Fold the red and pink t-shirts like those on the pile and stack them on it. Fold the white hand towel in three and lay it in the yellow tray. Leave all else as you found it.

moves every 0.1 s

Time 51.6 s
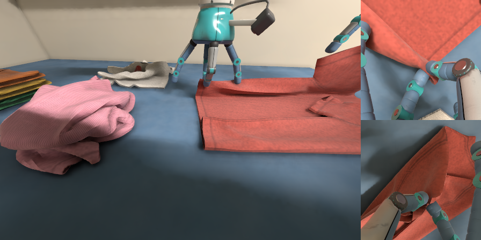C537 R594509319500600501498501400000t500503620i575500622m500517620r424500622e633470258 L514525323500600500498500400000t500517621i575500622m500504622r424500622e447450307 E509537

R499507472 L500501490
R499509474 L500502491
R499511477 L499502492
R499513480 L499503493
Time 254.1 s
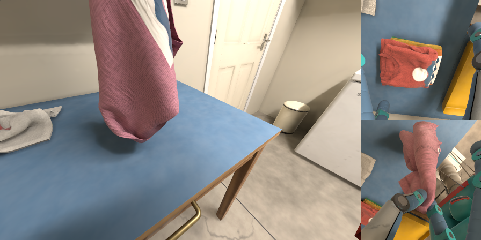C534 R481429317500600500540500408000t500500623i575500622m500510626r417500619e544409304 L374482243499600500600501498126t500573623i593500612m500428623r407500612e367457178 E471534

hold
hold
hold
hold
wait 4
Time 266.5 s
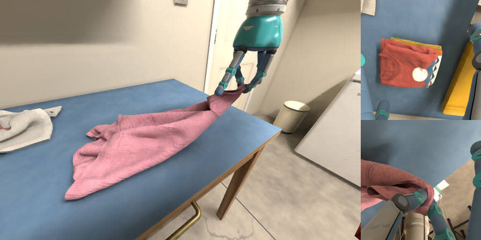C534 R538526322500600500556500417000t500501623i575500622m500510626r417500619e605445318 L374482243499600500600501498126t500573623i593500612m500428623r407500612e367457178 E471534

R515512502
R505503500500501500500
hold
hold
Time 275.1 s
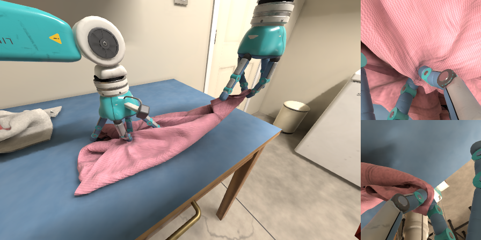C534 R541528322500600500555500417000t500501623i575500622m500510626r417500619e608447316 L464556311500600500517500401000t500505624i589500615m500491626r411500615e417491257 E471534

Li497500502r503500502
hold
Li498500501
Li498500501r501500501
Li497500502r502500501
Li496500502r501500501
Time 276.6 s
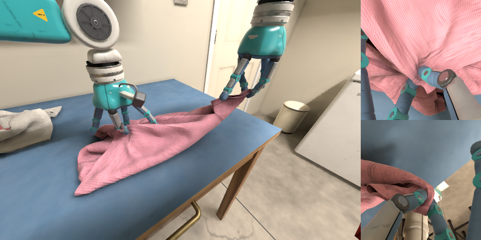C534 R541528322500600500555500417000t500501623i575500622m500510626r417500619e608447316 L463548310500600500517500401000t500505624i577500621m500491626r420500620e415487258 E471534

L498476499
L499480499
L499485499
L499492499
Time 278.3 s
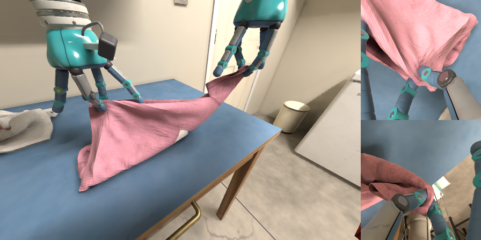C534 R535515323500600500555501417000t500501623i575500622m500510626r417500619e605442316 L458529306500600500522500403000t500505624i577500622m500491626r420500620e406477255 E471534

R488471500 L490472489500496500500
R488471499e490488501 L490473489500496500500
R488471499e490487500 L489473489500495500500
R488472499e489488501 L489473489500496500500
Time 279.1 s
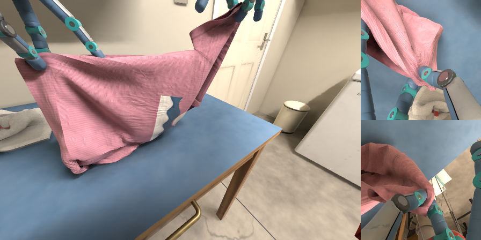C534 R525491323500600500555500417000t500501623i575500622m500510626r417500619e597432317 L448507297500600500534500406000t500505624i577500622m500491626r420500620e396462249 E471534

R487471498e488487500 L489473489500496500500
R488473498 L489475488500496501500e491480489
R487472499 L489474489501496501500e492472487
R487472498502500501500 L490473489501497501500
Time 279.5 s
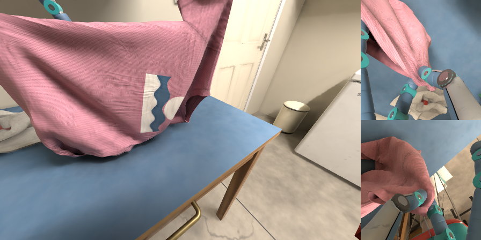C534 R518479323500600500555500417000t500501623i575500622m500510626r417500619e591428317 L443495291499600501540501409000t500505624i577500622m500491626r420500620e391453243 E471534

R487473497 L489473488502498501500
R487473497502500502500 L489474488502498501500
R487473497502500502500 L489474489502497501500e493478484
R487473497503500502500 L489474489502497502500e494474482
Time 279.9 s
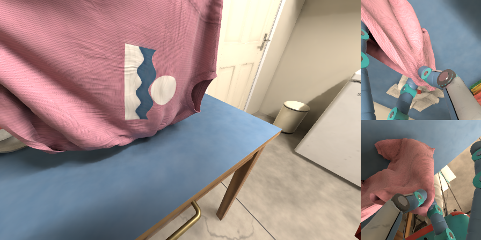C534 R512468322497600503555504417000t500501623i575500622m500510626r417500619e586424316 L438484287498600503544504410000t500505624i577500622m500491627r420500620e388445237 E471534

R487473496 L489474488502497502500
R486473496502500501500 L489475488502497501500
R485473496502500501500 L489474489502497501500e495485484
R485473496502500502500e485487494 L489474489502498501500e497478480
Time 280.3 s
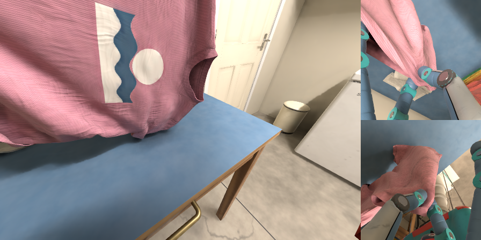C534 R506457321496600507555508417000t500501623i575500622m500510626r417500619e579419315 L433474282496600506548508412000t500504624i577500622m500491627r420500620e386438230 E471534

R486473495503500502500e485487493 L489474488502498502500e497479480
R486474495503500501500e484488494 L489474488503497502500
R485474496502500501500e483489494 L489475489503497501500
R485474496502500502500e483489493 L488475489502498501500e498486482
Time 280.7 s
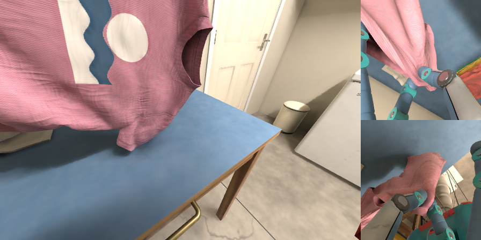C534 R500447320494599510555512417000t500501623i575500622m500510626r417500619e572414312 L429465278493599510550512414000t500504624i577500622m500491627r420500620e385431223 E471534

R485475495502500502500e483490492 L488475488502498502500e500483480
R485474494503500502500 L490474488502497502500e500484481
R485474494 L489474488502497501500e501485481
R486476495502500501500 L489476490502497501500e501486481
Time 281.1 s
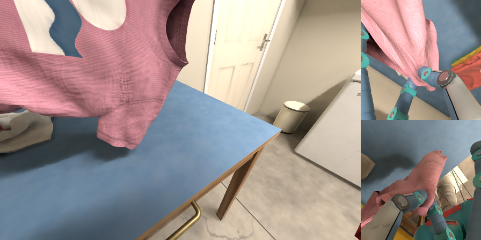C534 R493435318491599513554516418000t500501623i575500622m500510626r417500619e564409308 L423453273491599513553516417000t500504624i577500622m500491627r419500620e385424214 E471534

R491485496 L493485493e501491488
hold
hold
hold
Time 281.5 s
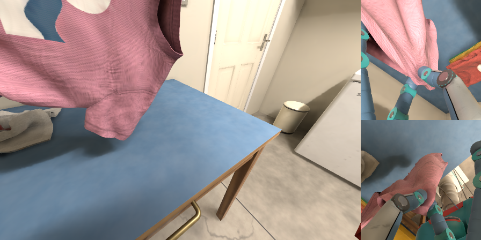C534 R490432317491599514554517418000t500501623i575500622m500510626r417500619e562408306 L422450271490599514554517418000t500504624i577500622m500491627r419500620e385421211 E471534

hold
L500498499
hold
hold
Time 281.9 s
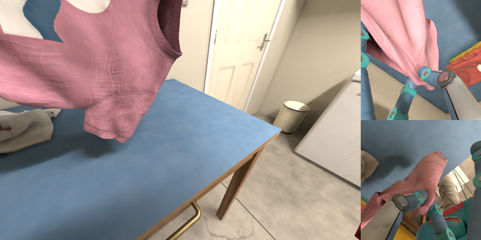C534 R490432317490598514554517418000t500501623i575500622m500510626r417500619e562408306 L421450271490599514554517418000t500504624i577500622m500491627r419500620e385421211 E471534

hold
hold
hold
hold
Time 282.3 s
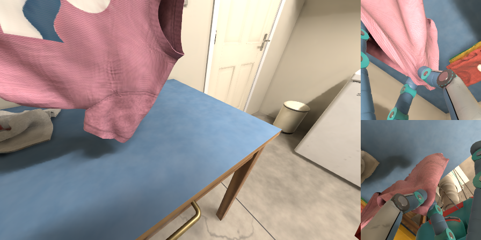C534 R490432317490599514554517418000t500501623i575500622m500510626r417500619e562408306 L421450271490599514554517418000t500504624i577500622m500491627r419500620e385421211 E471534

hold
hold
hold
hold
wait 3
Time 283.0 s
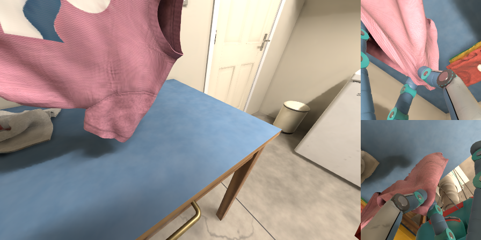C534 R490432317490599514554517418000t500501623i575500622m500510626r417500619e562408306 L421450271490599514554517418000t500504624i577500622m500491627r419500620e385421211 E471534

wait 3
E505499
E526497
E557495
E587492
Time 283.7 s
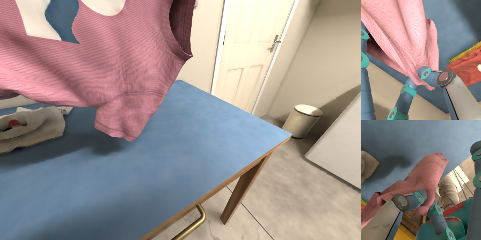C534 R498432317492599515547517413000t500501623i575500622m500510626r417500619e569408301 L426450278491599515547517413000t500504624i577500622m500491627r419500620e384422222 E477534

E602491
E596491
E570494
hold
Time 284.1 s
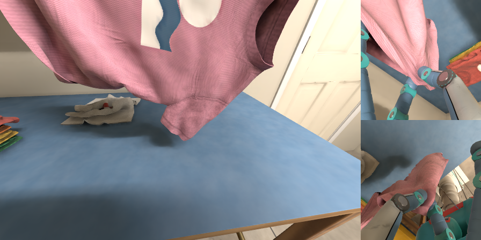C532 R531433312498599517513517402000t500501623i575500622m500510626r417500619e590409271 L449451302497599517513517402000t500504624i577500622m500491627r419500620e390422264 E498532

hold
hold
hold
hold
hold
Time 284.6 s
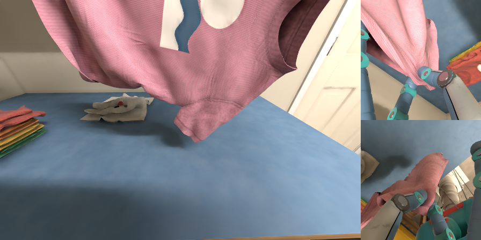C531 R538433309499599517504517402000t500501623i575500622m500510626r417500619e594409263 L456451306499599517504517401000t500504624i577500622m500491627r419500620e394422274 E503532

R501498499501500500500 L502499499501500500500
R507498499502500500500 L508501499503500499500
R516497499504500500500 L517504498504500499500
R526496499505500500500 L529507498505500500500
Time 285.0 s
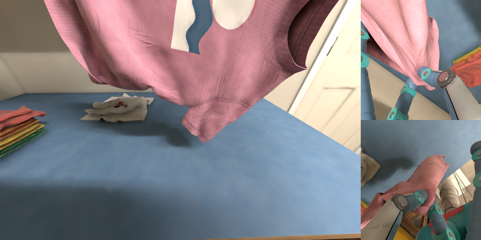C531 R543432309499598521503521402000t500501623i575500622m500510626r417500619e597409261 L461452306500598521504521402000t500504624i577500622m500491627r419500620e396422275 E503532

R532494499505500500500 L537509499505500500500
R534494500505500500500 L540510500505500500500
R531495500505500500500 L536510500505500500500e529495509
R524496499505500500500 L529507499505500500500e523495505
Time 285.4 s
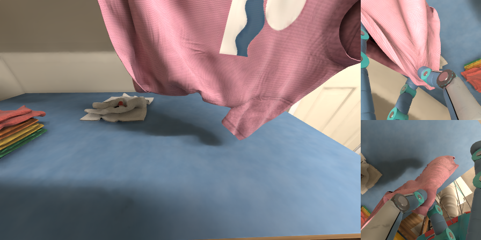C531 R556431310499596528503528404000t500501623i575500622m500510626r417500619e607412257 L477457307499596528503528404000t500504624i577500622m500491627r419500620e407420279 E503532

R517496498504500500500 L521504498504500500500e517496503
R508496496 L511501497503500500500
R502497491501500500500 L503499491
R500497471e511497483 L500497471
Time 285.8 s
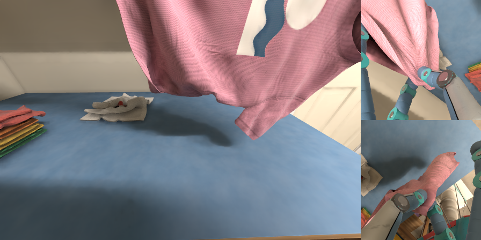C531 R560430307499595531503531405000t500501623i575500622m500510626r417500619e612413254 L481458304499595531504531405000t500504624i577500622m500491627r418500620e412419280 E503532

R501496453e516497475 L500495453
R502494454e513498478 L501494454
R501494475 L500494475
R499496523502500500500 L499496523502500500500
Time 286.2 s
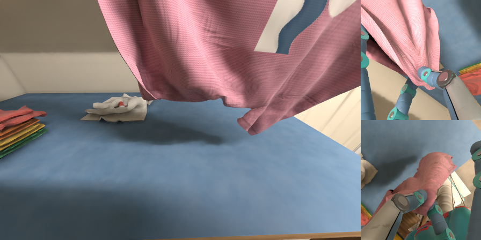C531 R560428294498595532503532405000t500501623i575500622m500510626r417500619e617412246 L482455291499595532503532405000t500504624i577500622m500491627r418500620e411415277 E503532

R497498567505500500500 L499498567505500500500
R496500593506500500500e470502539 L498500593506500500500e506519518
R497499600508500500500e461503542 L497500600507500500500e512518518
R498498583508500500500e462505537 L497499583507500500500
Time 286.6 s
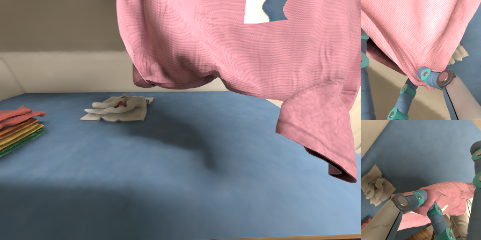C531 R559428332498591541503541409000t500501623i575500622m500510626r417500619e605413260 L480456329499592540504540408000t500504623i577500622m500490627r418500620e414421283 E503532

R499499556505500500500 L498499556506500500500
R499506526503500500500 L500507526
R500519500 L500519500
R501544485500500500500 L500545485500500500500
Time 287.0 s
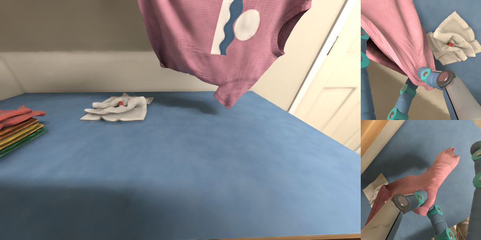C531 R558435341499590543504543410000t500501623i575500622m500510626r417500619e599416267 L480462338499590544504544410000t500504623i577500622m500490627r418500619e417426286 E503532

R501572480498500500500e539521493 L501573480498500500500
R501591480496500500500e536525495 L501591480495500500500
R501603474493500500500e531529498 L500601476493500500500
R501620458489500500500e528535501 L500617465489500500500
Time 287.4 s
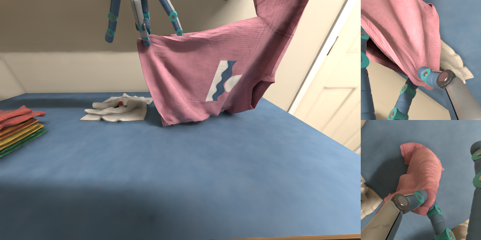C531 R559476330499593536503536407000t500501623i575500622m500510626r417500619e615427265 L480503328498593536503536407000t500504623i577500622m500490627r418500619e412440292 E503532

R501633442486500499500e524540505 L501623457486500499500
R502632428484500499500e518543509 L501603459484500499500
R502619419484499500500e511546512 L501573465484500499500
R502592418485499500500e507541511 L501542470486500499500
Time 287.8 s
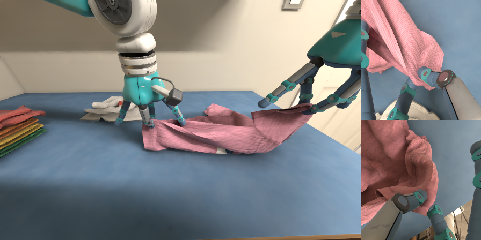C531 R560530298500599514504514401000t500501623i575500622m500510626r417500619e623445269 L481544311500599513504513401000t500504624i577500622m500491627r418500619e414464298 E503532

R501566426487500500500e503535510 L500523471488500500500
R501542444490500500500 L500511473491500500500
R501525462493500500500 L500507476493500500500
R501513476496500500500 L501504483496500500500
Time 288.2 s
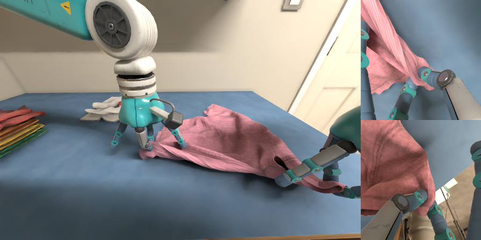C531 R561547277500600501504501400000t500501623i575500622m500510626r417500619e624457272 L481549300500600501504501400000t500504624i577500622m500491627r418500619e414470299 E503532

R500507485 L500503489
L500501494
R500500498
hold
hold
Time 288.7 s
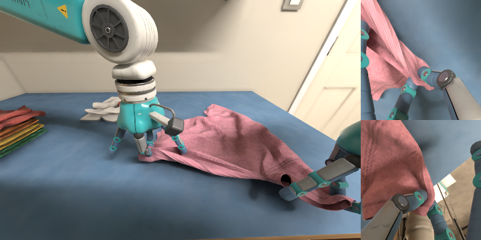C531 R561549274500600500504500400000t500501623i575500622m500510626r417500619e624459272 L481550298500600500504500400000t500504624i577500622m500491627r417500619e415471299 E503532

hold
hold
R500499500
hold
R500499500
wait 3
R501499499
R501503498
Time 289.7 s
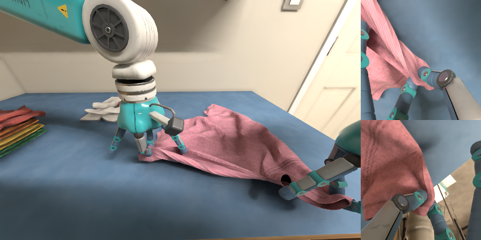C531 R561549274500600500504500400000t500501623i575500622m500510626r417500619e624459272 L481550298500600500504500400000t500504624i577500622m500491627r417500619e415471299 E503532

R501507497
R501512497
R502514496
R502513495
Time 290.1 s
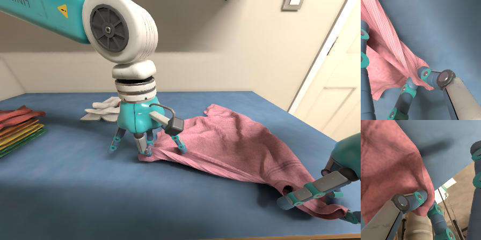C531 R562554273500600500504500400000t500501623i575500622m500510626r417500619e624463273 L481550298500600500504500400000t500504624i577500622m500491627r417500619e415471299 E503532

R501510496
hold
hold
R500499499
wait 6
Rt500522482i502500499m500462466r497500498
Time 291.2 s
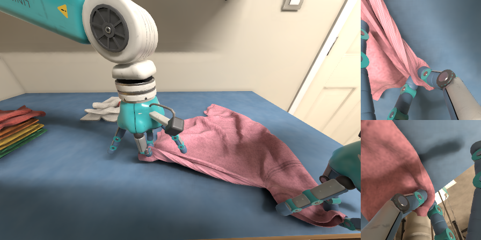C531 R562557272500600500504500400000t500501623i575500622m500510626r417500619e624466273 L481550298500600500504500400000t500504624i577500622m500491627r417500619e415471299 E503532

Rt500504493i510500494m500481484r496500497
Rt500480500i516500490m500508495r492500494
Rt500469502i514500492m500519497r487500490
Rt500470502i511500492m500522499
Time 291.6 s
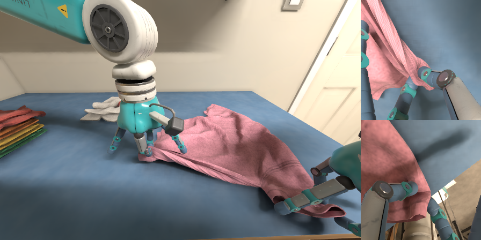C531 R562557272500600500504500400026t500480623i590500614m500519622r410500614e624466273 L481550298500600500504500400000t500504624i577500622m500491627r417500619e415471299 E503532

Rt500483500i508500494m500517501
Rt500495500m500507501r497500497
Rm500501501r498500498
Rt500501500r499500499
Rt500501500
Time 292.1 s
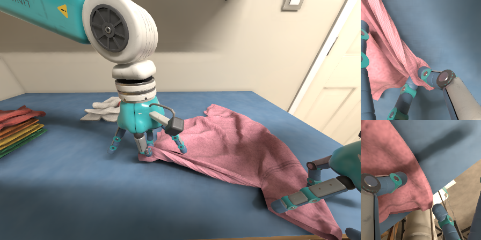C531 R562557272500600500504500400046t500470623i595500610m500530623r404500609e624466273 L481550298500600500504500400000t500504624i577500622m500491627r417500619e415471299 E503532

R500498499
R500497500i501500499
R500494500
R500488499
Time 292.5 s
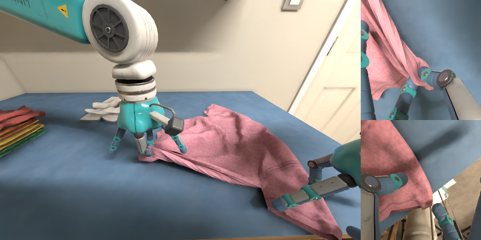C531 R562556272500600500504500400045t500471623i595500610m500529623r404500608e624465273 L481550298500600500504500400000t500504624i577500622m500491627r417500619e415471299 E503532

R500481500
R500475501
R500478501i502500498
R500488500
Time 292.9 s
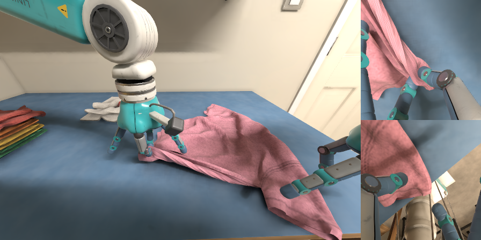C531 R562547273500600500504500400045t500471623i595500610m500529623r404500608e625458271 L481550298500600501504501400000t500504624i577500622m500491627r417500619e415471299 E503532

hold
R500499500
hold
R498492502500501500500 L499495498
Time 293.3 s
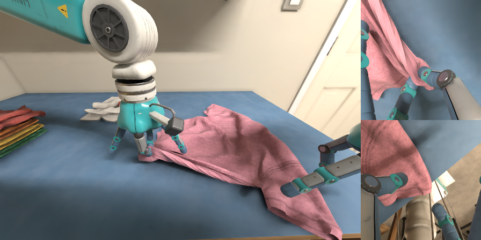C531 R562546273500600500504500400045t500471623i595500610m500529623r404500608e625458270 L481550298500600500504500400000t500504624i577500622m500491627r417500619e415471299 E503532

R497481506500502500500 L498490496
R496474509500503500500 L497486495
R494473512500503500500 L497484494
R494477514500503500500 L498484494
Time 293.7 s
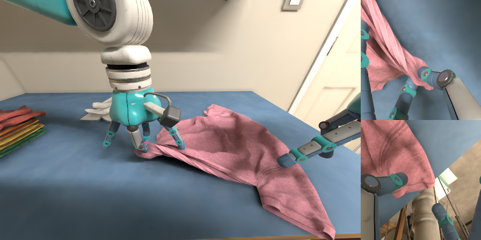C531 R560536278500600500500500400045t500471623i595500610m500529623r404500608e625452270 L480544296500600501504501400000t500504624i577500622m500491627r417500619e413468299 E503532

R493483516500503500500 L498485494
R493490518500504500500e489493507 L497485494
R492496519500505500500 L497484494
R492498522500507500500 L497484494
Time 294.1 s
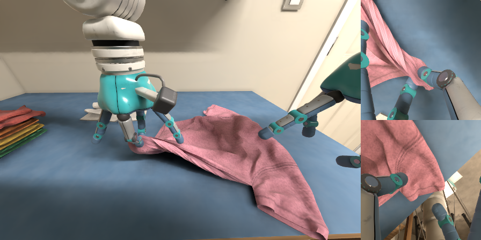C531 R556533286500600500493500400045t500471623i595500610m500529623r404500608e621448272 L479538294500600501504501400000t500504624i577500622m500491627r417500619e411464298 E503532

R491499524500507500500 L497484494499500500500
R491499527500507500500 L498484494
R490499529500506500500 L498485494
R489499531500506500500 L497485494e496489498
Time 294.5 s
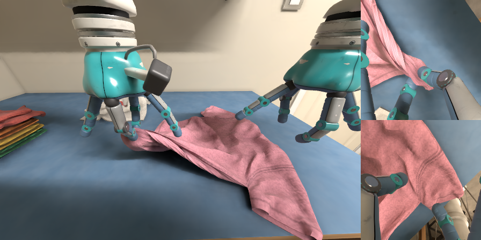C531 R552533298500600499483500401045t500471623i595500610m500529623r404500608e616450277 L478532292500600500504500400000t500504624i577500622m500491627r417500619e410460297 E503532

R489499533500507500500 L497484494e498486497
R488499536501507500500 L497484494e497489497
R488499538501507500500 L498485494e496494498
R487498541501506500500 L498484495e497490497
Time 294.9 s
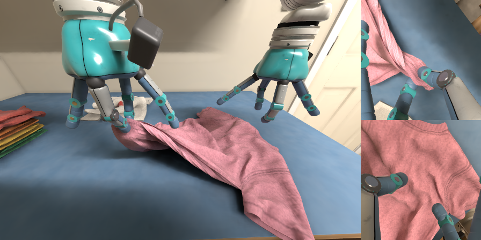C531 R547534315500600500473500404045t500471623i595500610m500529623r404500608e608453283 L477526290500600500504500400000t500504624i577500622m500491627r417500619e408456296 E503532

R486500541500506500500 L497485494e497490497
R486501543500507500500 L497485494
R485499547501507501500 L498484494
R489501536500505500500 L498488495
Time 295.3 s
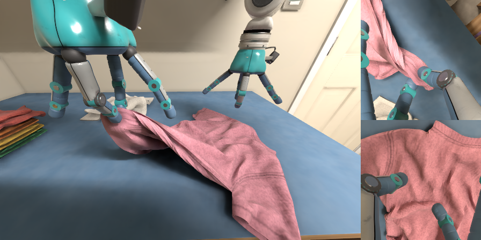C531 R541534334500600499464499407045t500471623i595500610m500529623r404500608e596457290 L476520287500600500504500400000t500504624i577500622m500491627r417500619e407451295 E503532

R495500517 L499493497
R499498504501501500500
Re500495499
R500498499
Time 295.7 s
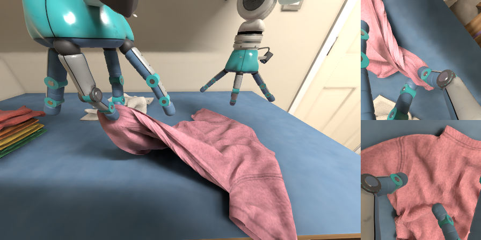C531 R540534336500600500462500407045t500471623i595500610m500529623r404500608e592459291 L476519287500600500504500400000t500504624i577500622m500491627r417500619e406451294 E503532

hold
hold
hold
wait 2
B500500502
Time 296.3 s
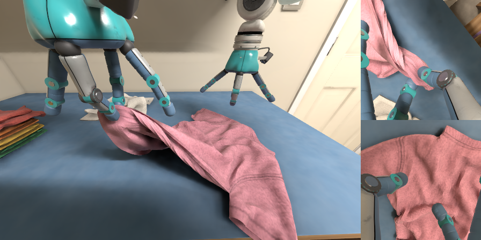C531 R540535336500600500463500407045t500471623i595500610m500529623r404500608e592458291 L476520287500600500504500400000t500504624i577500622m500491627r417500619e406451294 E503532

R498498500 L501499500 B500500504
R496498500500499500500 L502499500500501500500 B500500507
R494498500500498500500 L502498499 B500500510
R494498500 L502498499 B500500513
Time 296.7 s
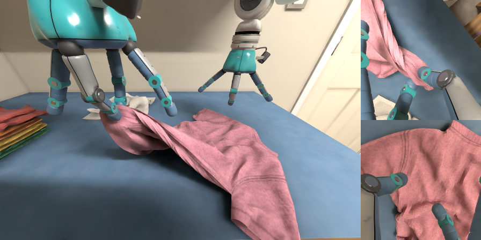C531 R538535337500600500464500407045t500471623i595500610m500529623r404500608e591458291 L477519287500600500503500400000t500504624i577500622m500491627r417500619e407451295 E503532

R495498501500499500500 L503498500500501500500 B500501514
R495499501 L504499501500502500500 B500501515
R496499500 L506499501500503500500 B500502516
R496499499500499500500 L506498500500503500500 B500503518
